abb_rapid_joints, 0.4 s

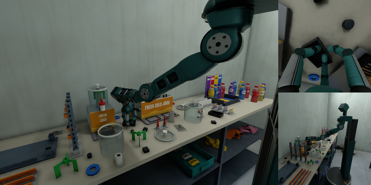R joints 1 50 38 -37 -103 -70, 602 -72 24, 2 0 -100, 41 91 1, 21, tips 0 -20 152, 16 9 153, -16 9 153. Torso joints 634. Base. Camera 1 501 452, 63 -73 -24, -76 -65 -4
MoveAbsJ [0.7,50.3,38.1,-37.3,-102.5,-69.6], vmax, fine, tool0;
g_MoveTo 21.1;
Set_thumb [0.0,-20.0,152.3];
Set_index [15.8,9.1,152.7];
Set_middle [-15.8,9.1,152.7];
Set_torso [634.1];
Set_base [0.0,0.0,0.0];

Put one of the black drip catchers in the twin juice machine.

g_MoveTo 4.1;
Set_thumb [0.0,-11.0,152.9];
Set_index [7.8,4.4,152.8];
Set_middle [-7.8,4.4,152.8];
Set_base [-0.1,0.0,0.0];
